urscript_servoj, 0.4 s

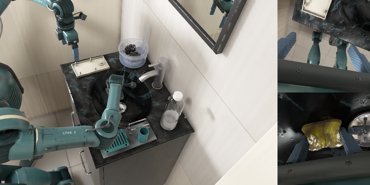R joints 70 17 -88 70 -103 57 -119, 560 -3 746, 18 35 -92, -12 -92 -37, 63. L joints 110 38 -92 108 -72 95 -110, 409 132 1011, 0 0 -100, 0 -100 0, 110. Torso joints 326. Base. Camera 138 -679 1758, 41 48 -78, 82 -56 9
servoj([1.2156, 0.3020, -1.5335, 1.2237, -1.7996, 0.9914, -2.0713]) # right
rq_move(109) # right
servoj([1.9170, 0.6697, -1.6044, 1.8864, -1.2567, 1.6585, -1.9144]) # left
rq_move(0) # left
set_torso([0.326])
set_base([0.000, 0.000, 0.0000])

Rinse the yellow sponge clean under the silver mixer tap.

servoj([1.2174, 0.3186, -1.5427, 1.2722, -1.8172, 0.9899, -2.0326]) # right
rq_move(111) # right
set_base([0.000, 0.000, 0.0002])
